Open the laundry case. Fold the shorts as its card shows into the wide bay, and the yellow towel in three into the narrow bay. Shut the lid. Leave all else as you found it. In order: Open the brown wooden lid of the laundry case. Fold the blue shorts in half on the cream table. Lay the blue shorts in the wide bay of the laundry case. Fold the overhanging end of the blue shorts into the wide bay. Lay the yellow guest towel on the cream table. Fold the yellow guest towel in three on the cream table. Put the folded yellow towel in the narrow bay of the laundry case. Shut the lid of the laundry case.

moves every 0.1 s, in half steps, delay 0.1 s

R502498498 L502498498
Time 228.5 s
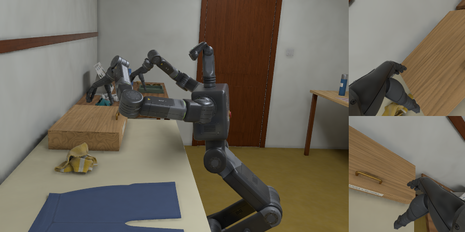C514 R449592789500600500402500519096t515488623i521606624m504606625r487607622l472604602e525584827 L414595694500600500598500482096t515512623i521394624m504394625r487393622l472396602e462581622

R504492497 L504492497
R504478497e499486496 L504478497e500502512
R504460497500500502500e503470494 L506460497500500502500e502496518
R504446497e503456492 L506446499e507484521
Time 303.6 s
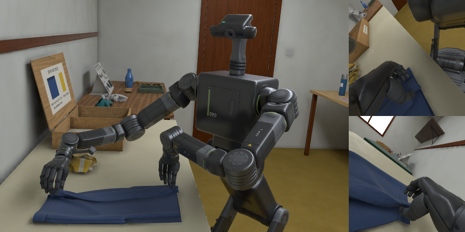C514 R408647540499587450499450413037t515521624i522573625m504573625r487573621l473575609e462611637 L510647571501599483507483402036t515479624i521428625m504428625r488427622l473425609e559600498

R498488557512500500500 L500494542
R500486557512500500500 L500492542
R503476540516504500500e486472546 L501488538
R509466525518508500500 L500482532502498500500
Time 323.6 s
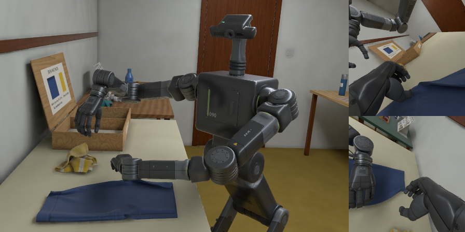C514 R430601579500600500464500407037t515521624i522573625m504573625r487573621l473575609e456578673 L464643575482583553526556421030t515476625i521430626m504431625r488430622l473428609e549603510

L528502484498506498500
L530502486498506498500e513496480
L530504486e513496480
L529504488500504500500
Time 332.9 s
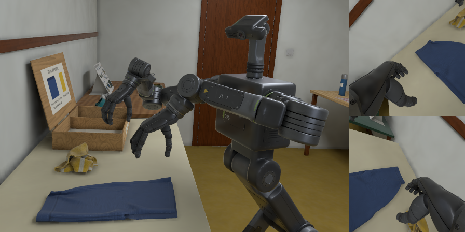C514 R457589586500600500424500435070t515504624i521589625m504590625r487590622l472591608e491582669 L490589498500600500600500501069t515495625i521411626m504411625r488410622l473409608e576550450

B496520445
B497515457
B498511470
B499506484
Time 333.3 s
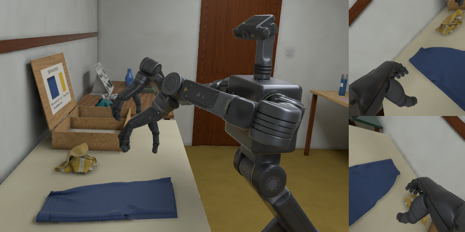C514 R463589598500600500415500447070t515504624i521589625m504590625r487590622l472591608e507582674 L483589505500600500599500486069t515495625i521411626m504411625r488410622l473409608e562550446

hold
hold
hold
hold
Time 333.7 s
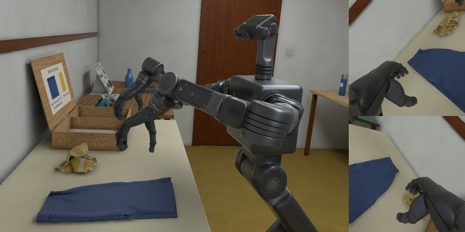C514 R463589600500600500414500449070t515504624i521589625m504590625r487590622l472591608e508582675 L481589507500600500599500484069t515495625i521411626m504411625r488410622l473409608e561550446

hold
hold
R492524483t500497500i500503500m500503500r500503500l500503499 L485524510500502500500t500503500i500496500m500497500r500497500l499497499
R482548468 L470548520500504500500
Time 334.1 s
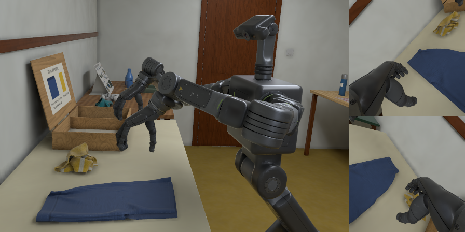C514 R463589599500600500414500449070t515504624i521589625m504590625r487590622l472591608e508583674 L481589507500600500599500484070t515496625i521411626m504410625r488410622l473409608e560551447

R475564461 L461564523500504500500
R475560461 L459562522500504500500l500499500
R476562459 L461562523500504500500
R479560461500498502500 L463560525500504502500
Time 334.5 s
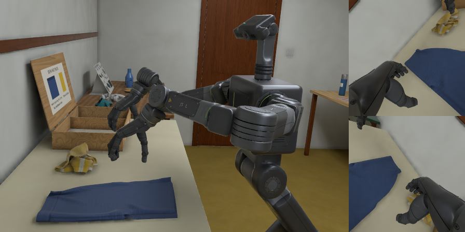C514 R458602591501600501414501449075t515502624i521592625m504592625r487592622l472594607e506589668 L473602511501600500598499481076t515498625i522408626m504408625r488408622l472406607e551556450

R479560461 L465560525500504502500e465520523
R479560461 L463560523500504502500
R477560461498500500500 L463560523500504500500
R477560461 L463562523500504500500
